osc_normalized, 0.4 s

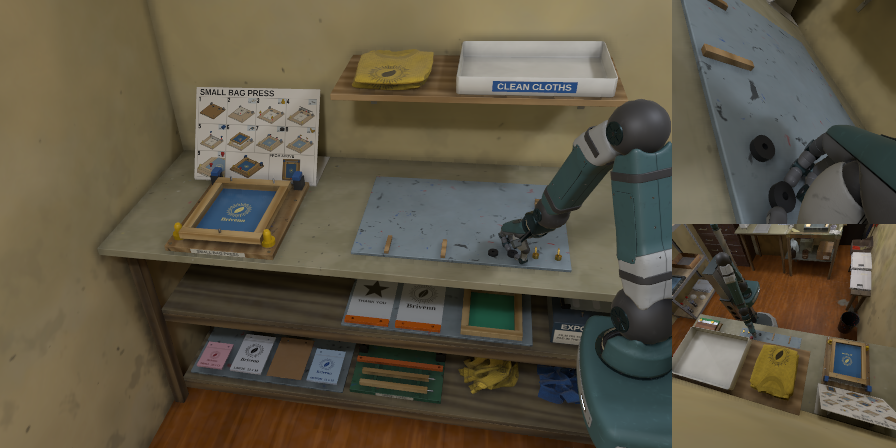R 275 -377 4, -5 -4 -100, 55 -84 1, 13, tips 17 28 106, 17 67 107, 6 44 74. Base. Camera 373 922 1004, 22 -79 -57, -97 -22 -7

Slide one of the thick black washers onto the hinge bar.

[0.000, 0.000, 0.000, 0.000, 0.000, 0.000, 0.70, -0.005, -0.020, 0.000, -0.003, -0.009, 0.005, 0.000, 0.000, 0.000, 0.000, 0.000, 0.000]
